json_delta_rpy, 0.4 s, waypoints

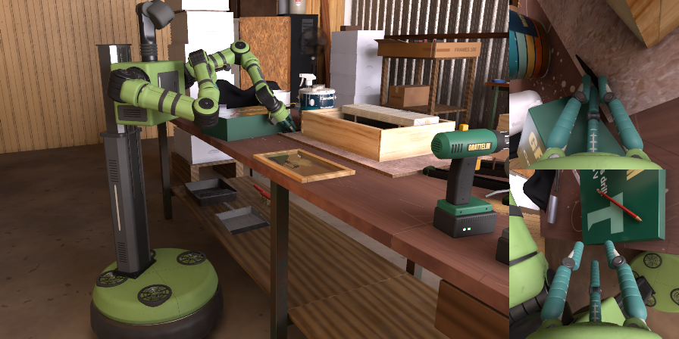R 212 210 796, -13 79 -60, 91 -15 -39, 38. L 510 416 612, 40 57 -72, 50 -79 -35, 14. Camera 997 -1496 993, -32 91 -28, 94 33 -1

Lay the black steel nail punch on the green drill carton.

{"right": {"position": {"x": 0.3, "y": 0.6, "z": -0.1}}, "left": {"position": {"x": -7.6, "y": 6.9, "z": 91.3}, "rotation": {"roll": -5.6, "pitch": -4.5, "yaw": -10.8}, "grip": 0.07}}
